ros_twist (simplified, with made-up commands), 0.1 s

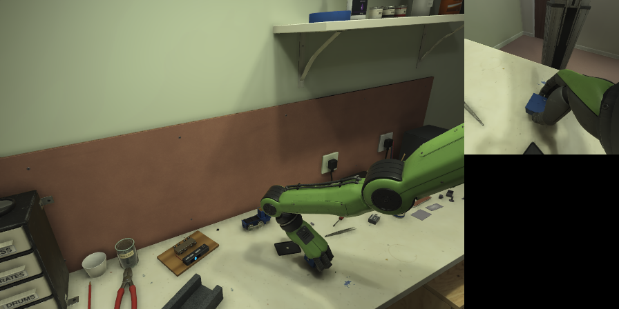R 435 -309 40, -11 -44 -89, -85 51 -14, 34, tips 16 21 124, 21 70 126, 4 70 125, -13 69 122. Camera 346 354 652, 43 -81 -40, -89 -45 -6

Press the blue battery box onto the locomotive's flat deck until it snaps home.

twist: {linear: {x: 0.000, y: 0.000, z: 0.000}, angular: {x: 0.00, y: 0.00, z: 0.00}}
gripper: {position: 0.020}
thumb: {thumb_x: 0.000, thumb_y: 0.000, thumb_z: 0.000}
index: {index_x: 0.000, index_y: 0.000, index_z: 0.000}
middle: {middle_x: 0.000, middle_y: 0.000, middle_z: 0.000}
ring: {ring_x: 0.000, ring_y: 0.000, ring_z: 0.000}
